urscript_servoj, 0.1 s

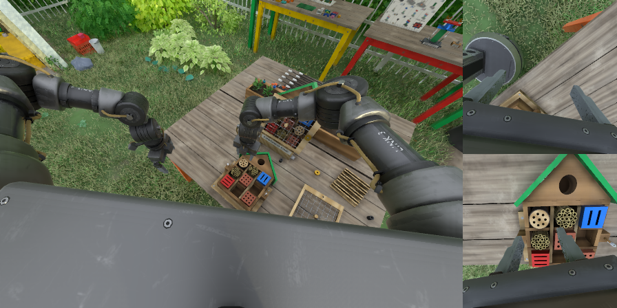R joints 79 -2 -115 80 -64 -6 14, 479 -14 182, 0 0 -100, -37 -93 0, 57. L joints 89 48 -123 121 -60 -17 72, 391 325 230, 0 -1 -100, 100 7 0, 110. Torso joints 910. Base. Camera 117 8 847, 47 6 -88, 12 -99 0
servoj([1.3845, -0.0308, -2.0064, 1.3926, -1.1134, -0.1131, 0.2460]) # right
rq_move(124) # right
servoj([1.5480, 0.8388, -2.1479, 2.1081, -1.0469, -0.3025, 1.2579]) # left
rq_move(0) # left
set_torso([0.910])
set_base([0.000, 0.000, 0.0000])

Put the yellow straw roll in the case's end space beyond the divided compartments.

servoj([1.3887, -0.0226, -2.0017, 1.4292, -1.1193, -0.1314, 0.2705]) # right
servoj([1.5522, 0.8437, -2.1499, 2.1367, -1.0534, -0.3199, 1.2787]) # left
set_base([-0.024, 0.000, -0.0230])
